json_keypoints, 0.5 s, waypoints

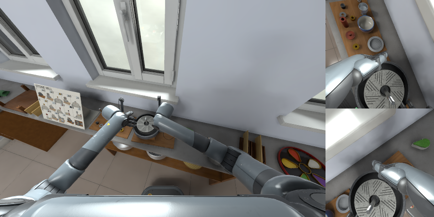R 549 70 170, 19 77 -61, 29 -64 -71, 2, tips 71 87 86, 30 110 119, 6 101 129, -17 94 124. L 542 164 171, 24 -79 -56, -25 -61 75, 4, tips 71 -87 86, 30 -109 119, 6 -105 130, -17 -95 124. Base. Head 0 50. Camera 129 0 781, 64 0 -77, 0 -100 0
{"right": {"points": [526.5, -21.6, 243.7, 545.7, 77.4, 177.8, 552.0, 63.4, 162.3], "thumb": [70.5, 87.3, 85.7], "index": [29.6, 109.8, 119.2], "middle": [5.6, 101.4, 129.4], "ring": [-16.7, 93.7, 124.2]}, "left": {"points": [512.8, 258.8, 238.3, 539.2, 156.5, 180.1, 545.0, 170.8, 162.4], "thumb": [70.7, -86.9, 86.1], "index": [29.5, -109.4, 118.6], "middle": [5.6, -104.6, 129.7], "ring": [-16.9, -95.2, 123.8]}, "base": [0.0, 0.0, 0.000], "head": [0.002, 0.873]}

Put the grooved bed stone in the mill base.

{"right": {"points": [525.3, -20.9, 244.7, 543.2, 82.2, 184.3, 551.4, 64.7, 163.5], "thumb": [70.9, 87.2, 86.3], "index": [29.4, 110.1, 119.2], "middle": [5.6, 115.1, 126.6], "ring": [-16.7, 95.7, 124.3]}, "left": {"points": [511.7, 258.0, 238.9, 537.9, 153.5, 184.5, 544.6, 169.6, 163.6], "thumb": [70.8, -86.9, 86.0], "index": [29.4, -109.5, 118.6], "middle": [5.6, -112.7, 127.6], "ring": [-17.4, -97.7, 124.0]}, "base": [0.3, 0.0, 0.001], "head": [0.005, 0.872]}
